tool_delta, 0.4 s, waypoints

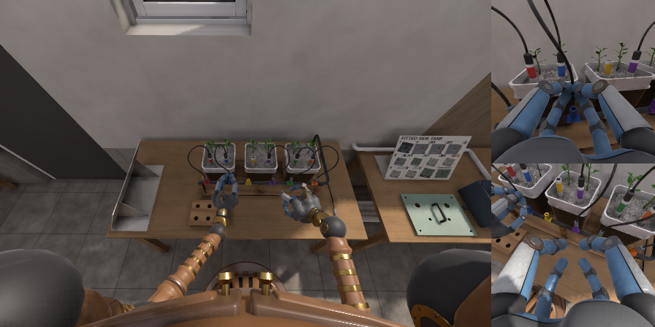R 199 870 381, -32 64 70, 83 54 -12, 41, tips 0 -30 179, 30 0 179, 0 30 179, -30 0 179. L -83 925 511, 13 -2 99, 70 -70 -11, 6, tips 0 11 177, 12 -2 178, 4 -14 175, -13 4 175. Base. Head 0 57. Camera 1116, 0 84 54, 100 0 0

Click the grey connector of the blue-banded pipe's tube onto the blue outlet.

R500501500500500500499t500500500i500500500m500500500r500500500 L485485501500499500494t500476482i463502471m497531477r530496477 B500500500
